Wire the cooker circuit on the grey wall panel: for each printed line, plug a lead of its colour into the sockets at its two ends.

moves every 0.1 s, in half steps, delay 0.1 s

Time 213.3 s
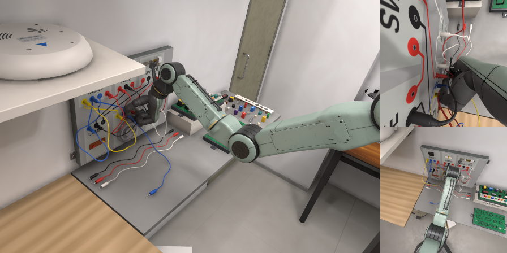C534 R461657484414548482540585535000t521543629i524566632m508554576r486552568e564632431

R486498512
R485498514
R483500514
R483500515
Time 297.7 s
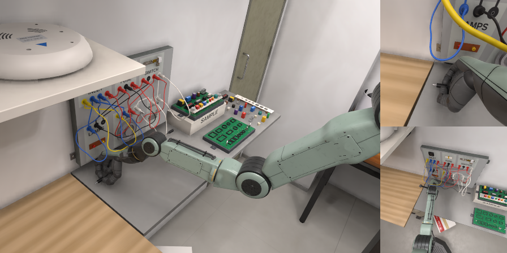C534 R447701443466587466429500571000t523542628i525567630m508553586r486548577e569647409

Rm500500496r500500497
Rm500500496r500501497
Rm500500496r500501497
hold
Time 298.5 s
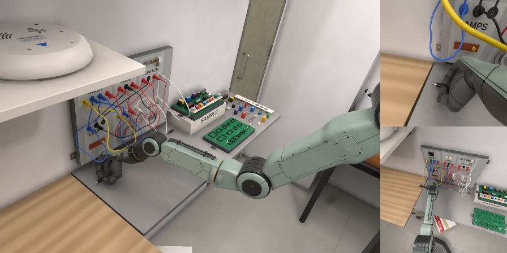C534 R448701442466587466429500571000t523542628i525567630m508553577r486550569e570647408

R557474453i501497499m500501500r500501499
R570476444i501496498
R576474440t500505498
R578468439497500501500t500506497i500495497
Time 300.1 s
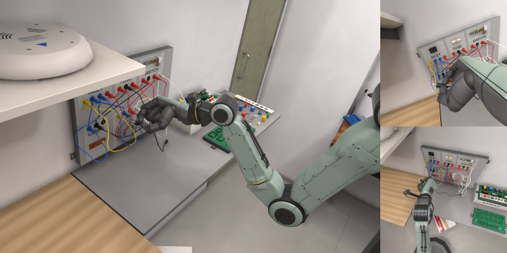C534 R480626435422554469460495591000t523542629i525567631m508554576r486551568e595661399

R515378517487508527500
R515380517487508527500
R517380518485508527500t500506497
R517384518485508527500
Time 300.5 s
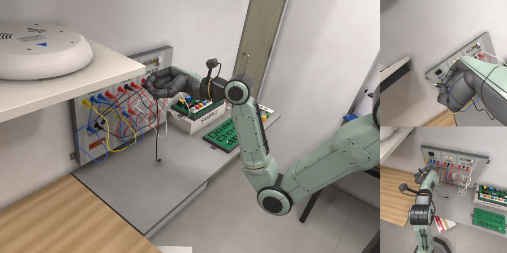C534 R483598439410533470468497595000t523542629i525567631m508554576r486551568e587656405

R527440534476512517500
R538512554465520504500
R542566559460524494500
R541596557461524490500
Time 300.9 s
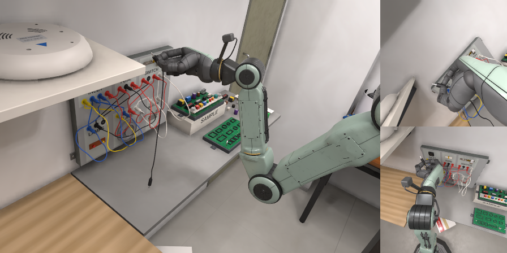C534 R489585447404517476478513597000t523542629i525567631m508554576r486551568e582653411

R538608552462524488500
R532612544462522486500
R514614515461516484500
R494614479459510483500
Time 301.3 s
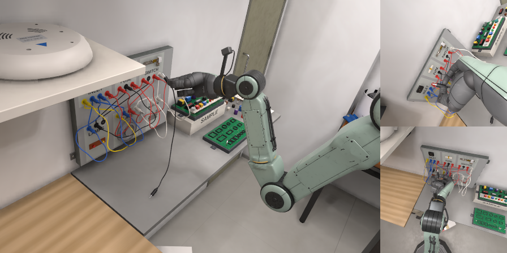C534 R497608459403520487497542591000t523542629i525567631m508554576r486551568e593658408

R477610453462504482500
R469606438464502480500
R462602440464502480500
R454600448465504478500
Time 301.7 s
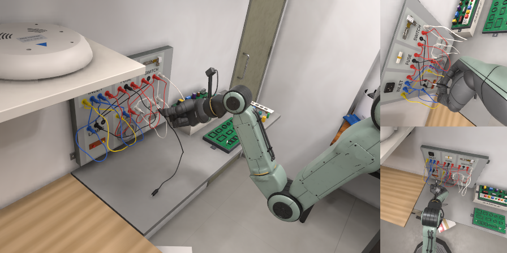C534 R494633451406529485509567574000t523542629i525567631m508554576r486551568e597661402

R439582474467508477500
R425558506470512476500
R416540526472512476500
R419526537477512480500
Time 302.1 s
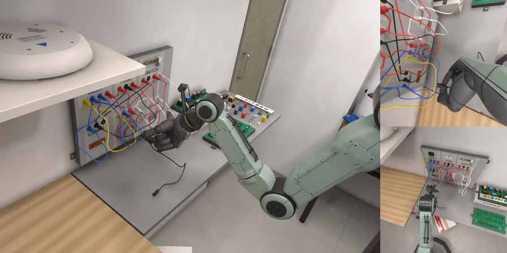C534 R481652444410541482526580554000t523542629i525567631m508554576r486551568e587657403

R424516543482512484500
R429508547487510488500
R434504549492508493500
R441502548497504497500
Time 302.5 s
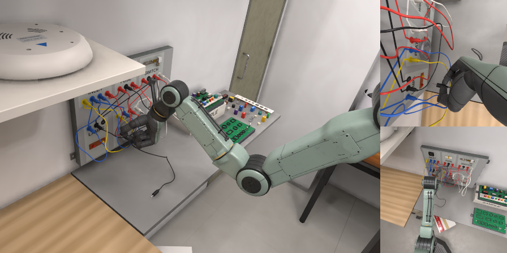C534 R463657453415550483540583539000t523542629i525567631m508554576r486551568e568645412

R448498545
R462496534
R479496521
R493498510
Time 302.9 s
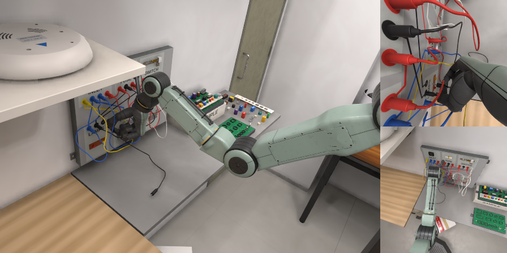C534 R451658462415551483542583537000t523542629i525567631m508554576r486551568e559635418

hold
hold
R500498500
Rt500503499i501497499m500500501
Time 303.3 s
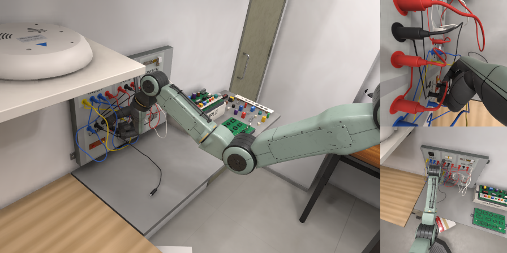C534 R450657463415551484542583537000t522542629i525567631m508554576r486551568e558634419

Rm500500503r500499502
Rm500499503r500499503
Rm500499503
Rr500500502
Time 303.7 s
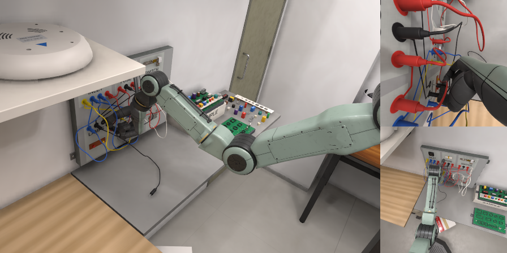C534 R450657463415550484542583537000t522542629i525567631m508554578r486551569e558634419

R497500501
R493500502
R491500501
R492500504t500504498i500496498m500500501
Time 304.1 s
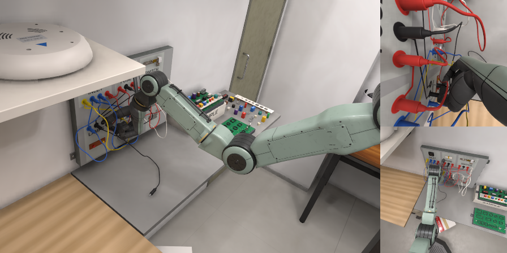C534 R449657463415550484542583537000t522542629i525567631m508553580r486551571e558634419

R496496507t500505498i500495498m500501500r500500499
R499492510m500501499r500500498
Rt500506497i501494497m500501497
R501496504t501507497m500500497r500501498
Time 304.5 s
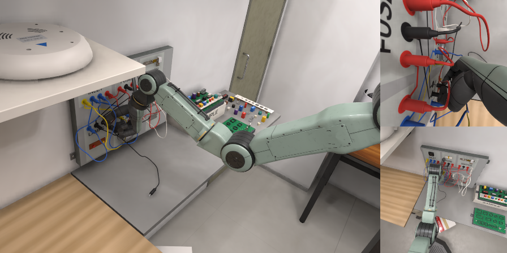C534 R448657464415550484542583537000t522543629i524567631m508554580r486551570e557632420

Ri501493497r500501498
Ri501493496
Rm500500499
hold
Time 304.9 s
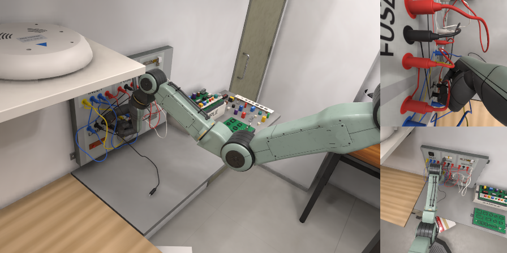C534 R448657464415550484542583537000t522543629i524567631m508554577r486552568e557632420

Rt501510495i502490494
R497498501
R497498503i502489494
hold
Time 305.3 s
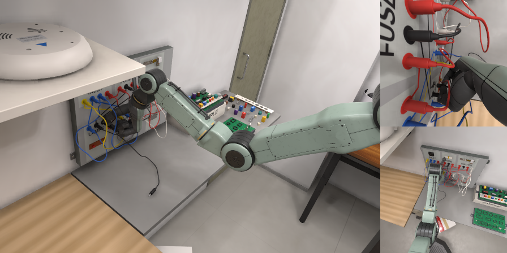C534 R448656464415550484542583537000t522543629i524567631m508554576r486552568e557632420

R497500503
R496500505
R496498505
R494498506
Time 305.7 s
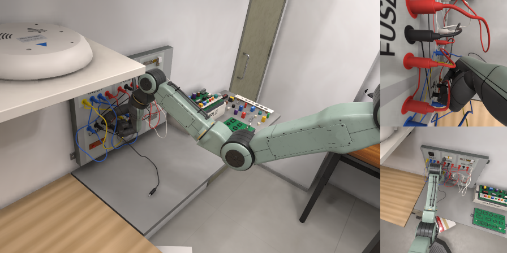C534 R448657465415550484542583537000t522543629i524567631m508554576r486552568e556632420

R492500506
R494500506
R494500506
hold
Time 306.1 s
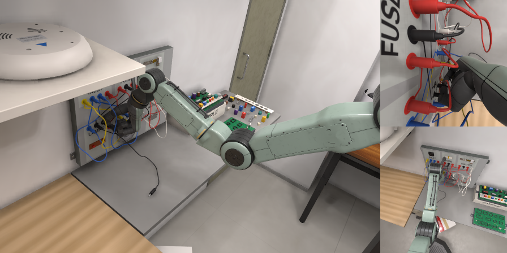C534 R447656465415550484542583537000t521543629i524567631m508554576r486552568e556631421

hold
hold
hold
R497500503t503516491i503484490m500500501
